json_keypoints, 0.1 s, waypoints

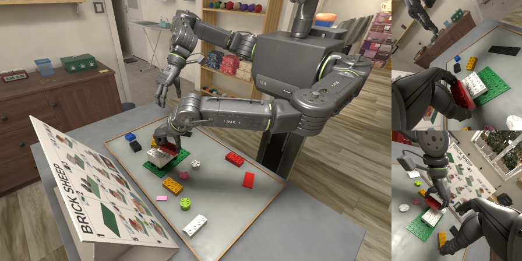R 539 -158 218, 0 -1 -100, 97 23 0, 76, tips 13 -5 104, 20 83 105, 5 83 105, -8 34 56, -18 32 50. L 615 -65 106, 0 0 -100, -31 95 0, 59, tips 13 -3 105, 20 -74 105, 6 -75 105, -8 -35 48, -18 -34 43. Base. Camera 864 376 535, -52 -62 -59, -77 63 1
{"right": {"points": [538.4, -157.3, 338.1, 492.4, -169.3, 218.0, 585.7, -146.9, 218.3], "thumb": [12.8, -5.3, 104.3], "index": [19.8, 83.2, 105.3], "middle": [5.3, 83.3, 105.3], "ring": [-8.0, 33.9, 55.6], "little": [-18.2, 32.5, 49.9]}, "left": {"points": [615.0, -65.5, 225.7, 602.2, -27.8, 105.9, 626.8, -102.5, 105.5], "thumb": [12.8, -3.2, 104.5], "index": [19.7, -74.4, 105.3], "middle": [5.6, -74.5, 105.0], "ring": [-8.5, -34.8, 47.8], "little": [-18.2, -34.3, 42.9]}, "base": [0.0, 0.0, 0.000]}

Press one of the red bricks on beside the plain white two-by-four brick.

{"right": {"points": [538.9, -157.0, 338.1, 492.3, -168.9, 218.2, 585.6, -147.1, 218.1], "thumb": [12.8, -5.2, 104.3], "index": [19.7, 83.3, 105.3], "middle": [5.2, 83.5, 105.3], "ring": [-8.0, 33.9, 55.7], "little": [-18.1, 32.6, 49.4]}, "left": {"points": [615.1, -104.7, 197.5, 607.8, -73.4, 77.5, 622.4, -136.6, 77.6], "thumb": [13.8, -21.0, 103.5], "index": [19.0, -64.9, 105.2], "middle": [5.5, -65.1, 103.9], "ring": [-9.0, -35.3, 47.4], "little": [-17.8, -33.7, 43.3]}, "base": [-0.2, -0.2, -0.001]}
